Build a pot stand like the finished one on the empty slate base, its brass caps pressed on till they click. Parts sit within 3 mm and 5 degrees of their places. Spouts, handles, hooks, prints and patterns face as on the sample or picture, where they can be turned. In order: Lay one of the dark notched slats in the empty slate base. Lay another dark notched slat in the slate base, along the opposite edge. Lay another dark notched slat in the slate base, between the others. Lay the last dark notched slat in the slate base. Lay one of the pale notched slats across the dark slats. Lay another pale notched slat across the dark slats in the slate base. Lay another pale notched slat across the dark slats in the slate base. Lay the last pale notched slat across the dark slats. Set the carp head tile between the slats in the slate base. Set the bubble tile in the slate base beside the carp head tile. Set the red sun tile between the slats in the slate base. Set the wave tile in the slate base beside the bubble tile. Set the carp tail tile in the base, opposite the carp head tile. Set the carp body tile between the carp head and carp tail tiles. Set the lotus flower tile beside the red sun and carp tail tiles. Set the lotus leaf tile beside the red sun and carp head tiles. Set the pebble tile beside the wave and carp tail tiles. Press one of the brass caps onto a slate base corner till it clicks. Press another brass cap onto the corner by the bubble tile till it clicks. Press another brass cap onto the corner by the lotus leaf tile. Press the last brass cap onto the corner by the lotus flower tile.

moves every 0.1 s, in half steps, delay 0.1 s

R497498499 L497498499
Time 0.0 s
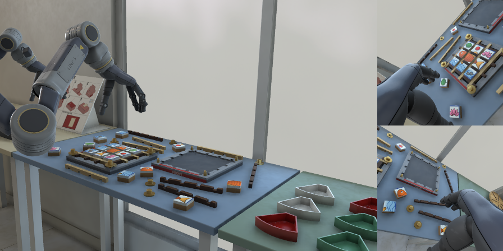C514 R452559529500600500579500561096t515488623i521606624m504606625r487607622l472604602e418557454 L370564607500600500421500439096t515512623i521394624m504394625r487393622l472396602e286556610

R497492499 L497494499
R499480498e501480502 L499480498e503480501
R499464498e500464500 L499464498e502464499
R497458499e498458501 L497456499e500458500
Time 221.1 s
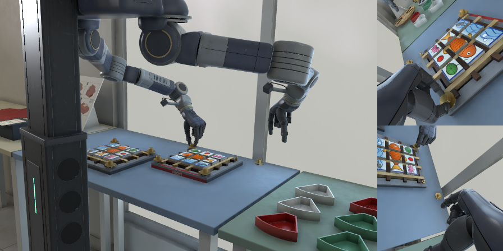C514 R575584567500600499475501597054t515499624i515594625m506543574r490540566l479539560e557518472 L505615642501600495431504572006t516468625i515439625m507455563r490457556l478458551e424538635

R495516536502504499500t500513500i500488500 L496488500t500504500i500496500
R494518545502506499500t500513500i500488500 L494474502i500496500m500500502r500502503l501502502
R494524556500508500500t500511500i500488500e507508555 L494454502503500501500m500501507r500503504l500501503e490472513
R493530565500512500500t500509500i500488500e507508566 L489438504m500500505r500502507l501502506e482462516
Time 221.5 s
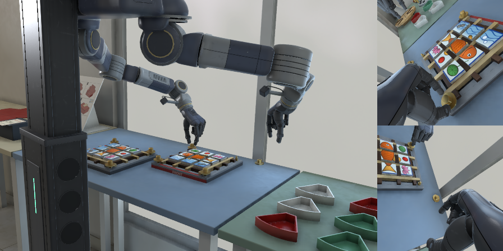C514 R575588575500600500478500598031t515515624i515579625m506543574r490540566l479539560e559521479 L505612643501600496431504572012t515472625i516435625m507455564r490457557l478459552e423537636

R491530570502516499500t500508500i500495500e503510568 L468434517502500499500m499499504e465462516
R492530572502518499500t500502500i500495500 L446440532502500499500m499499503r500501503l500500503
R492530572501522497500t500503500 L422460548503500501500i499500500m500500502r500500502l500500502
R492532572501524497500t500503499i500495499m500500499 L406480556503500501500m500500502r500500502e443484503
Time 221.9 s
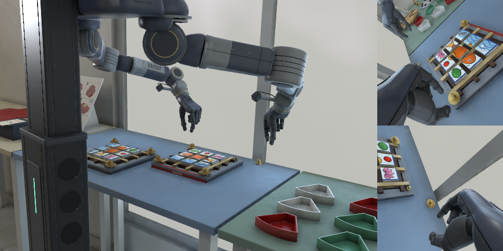C514 R574595591499600500489500599016t515525625i515569626m506543574r490540566l479539560e559522493 L498598647501600498431502572014t515473625i516434625m506455570r490460563l479461557e414529639

R491534570502526499500t500502500i499499500m499500500 L408492556m500500502r500500502
R492534568500528500500m499500500 L420498549503500501500l501500501
R496534560500528500500i500501500m500500501e480500579 L445500535r500500501
R496534549502526499500e478502565 L467498520m500501501
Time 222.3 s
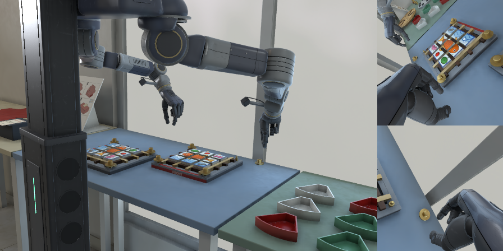C514 R572604609499600499512501599013t515527624i515567626m506543574r490540566l479539560e556524513 L478596661500600500430500572014t515473625i515433625m506455572r490460566l479461559e401527639

R498530537501520497500 L485498506
R498528527501516497500 Lm500501501
R498522516502510499500 Lm500500501
R498518505500504500500
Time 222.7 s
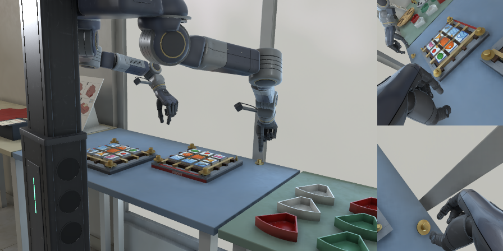C514 R572610616500600500525500597013t515527625i515566625m506543575r490540566l479539560e553525521 L475596663500600500431500572013t515473625i515433625m506456573r490460566l479461559e400527639

R499510498500502500500
R499502496
hold
hold
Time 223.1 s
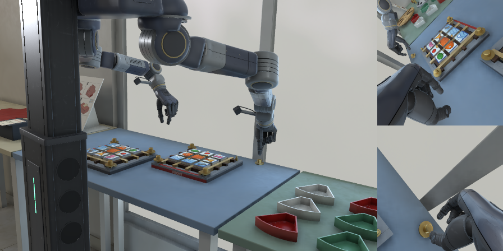C514 R572613618500600500527500596013t515527625i515566625m506543575r490540566l479539560e551527523 L475596662500600500430500572013t515473625i515433625m506456574r490460566l479461559e400527639

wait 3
R500496496
hold
R499498496
hold
hold
R497506497
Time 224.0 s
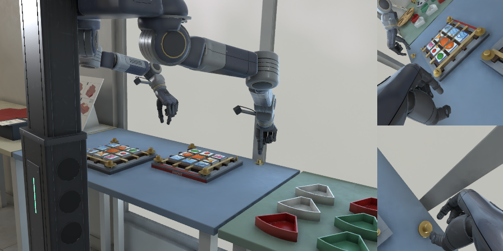C514 R572613617500600500527500596013t515527625i515566625m506543575r490540566l479539560e551527523 L475596662500600500430500572013t515473625i515433625m506456574r490460566l479461559e400527639

R497516497
R499522496
R499526496
R497526497
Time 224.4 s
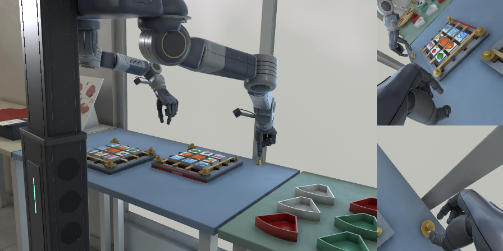C514 R572616617500600500527500596013t515527625i515566625m506543575r490540566l479539560e550530523 L475596662500600500430500572013t515473625i515433625m506456574r490460566l479461559e400527639

R499522496
R499516496
R499512496
hold
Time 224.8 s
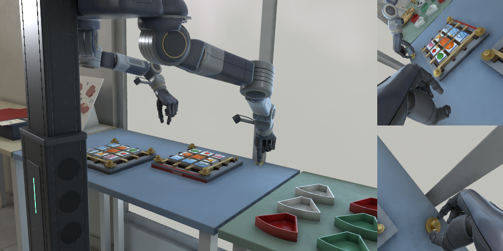C514 R571622617500600500527500596013t515527625i515566625m506543575r490540566l479539560e548534524 L475596662500600500430500572013t515473625i515433625m506456574r490460566l479461559e400527639

hold
hold
Rt500506500i500496500
hold
Rt500505500i500496500
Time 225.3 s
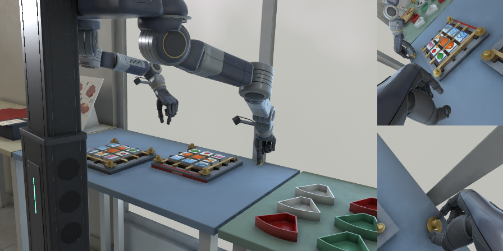C514 R572622617500600500527500596012t515528625i515566625m506543575r490540566l479539560e548535525 L475596662500600500430500572013t515473625i515433625m506456574r490460566l479461559e400527639

Rt500505500i500496500
Rt500501500i499500500
Rt500505498i500495498m500500499
Rt501508497i501493497m500500497r500500498l500500498
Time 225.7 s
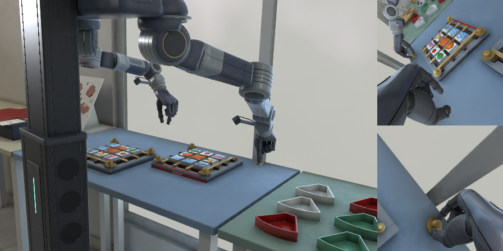C514 R572622617500600500527500596006t515532625i515563626m506543575r490540566l479539560e548535525 L475596662500600500430500572013t515473625i515433625m506456574r490460566l479461559e400527639

Rt501509497i502491497r500500497
R499494498t501510497i501491498m500500497r500500497l501500497
R499484498t501511497i501490498m500500497r500500497
R497468497t501512497i501489497m500500497r500500497l501501498e510474498
